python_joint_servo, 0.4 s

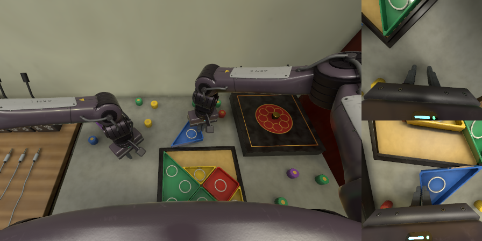R joints 85 23 -112 85 -66 -3 -39, 489 -98 872, 0 -1 -100, -20 98 -1, 4. L joints 82 45 -113 109 -64 -14 16, 390 186 857, 0 0 -100, -70 71 0, 28. Torso joints 803. Base. Camera 127 -1 1500, 54 -1 -84, -3 -100 0
right.servo_j([1.492, 0.393, -1.950, 1.482, -1.158, -0.046, -0.681])
right.gripper.move(0.004)
left.servo_j([1.439, 0.794, -1.981, 1.908, -1.118, -0.248, 0.280])
left.gripper.move(0.028)
torso.move(0.803)
base.move(0.000, 0.000, 0.000)

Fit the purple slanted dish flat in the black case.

right.servo_j([1.593, 0.543, -2.091, 1.716, -1.064, -0.051, -1.302])
right.gripper.move(0.000)
left.servo_j([1.437, 0.865, -1.905, 1.601, -1.137, -0.103, 0.449])
torso.move(0.801)
